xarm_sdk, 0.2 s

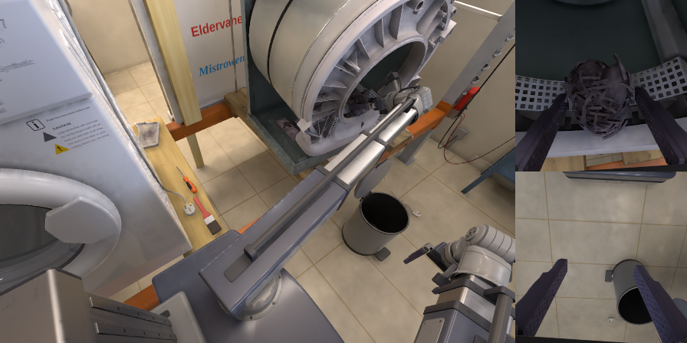R 468 -61 770, 0 0 -100, 5 100 0, 80. L 788 481 865, 8 79 -60, 99 -11 0, 80. Camera 2 62 1461, 34 50 -80, 83 -56 0
right.set_servo_cartesian([468.5, -60.9, 770.1, -179.9, 0.1, 177.3])
right.set_gripper_position(850)
left.set_servo_cartesian([788.4, 481.4, 864.5, -179.9, -53.0, 83.9])
left.set_gripper_position(850)

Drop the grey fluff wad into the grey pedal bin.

right.set_servo_cartesian([468.5, -61.1, 770.4, -179.9, 0.1, 177.3])
left.set_servo_cartesian([788.3, 481.1, 864.4, -179.9, -53.0, 84.1])
left.set_gripper_position(765)
